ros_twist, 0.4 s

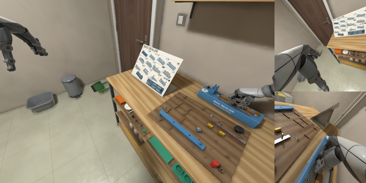R 629 -572 74, 2 2 -100, 71 70 3, 5, tips 17 35 122, 18 65 123, 7 47 73, -11 44 65. L 473 398 414, 0 0 -100, -100 0 0, 104, tips 9 10 133, 25 -112 135, 6 -113 135, -11 -113 131. Base. Camera 139 5 568, 76 5 -65, 6 -100 0

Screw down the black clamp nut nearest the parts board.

right_twist: {linear: {x: -0.001, y: -0.001, z: 0.000}, angular: {x: -0.01, y: 0.01, z: -1.38}}
right_gripper: {position: 0.000}
right_thumb: {thumb_x: 0.000, thumb_y: 0.000, thumb_z: 0.000}
right_index: {index_x: 0.000, index_y: 0.000, index_z: 0.000}
right_middle: {middle_x: 0.000, middle_y: 0.000, middle_z: -0.011}
right_ring: {ring_x: 0.000, ring_y: 0.003, ring_z: -0.009}
left_twist: {linear: {x: -0.001, y: 0.003, z: -0.001}, angular: {x: 0.00, y: 0.00, z: 0.00}}
left_gripper: {position: 0.104}
left_thumb: {thumb_x: 0.000, thumb_y: 0.000, thumb_z: 0.000}
left_index: {index_x: 0.000, index_y: 0.000, index_z: 0.000}
left_middle: {middle_x: 0.000, middle_y: 0.000, middle_z: 0.000}
left_ring: {ring_x: 0.000, ring_y: 0.000, ring_z: 0.000}
cmd_vel: {linear: {x: 0.000, y: 0.000}, angular: {z: 0.000}}
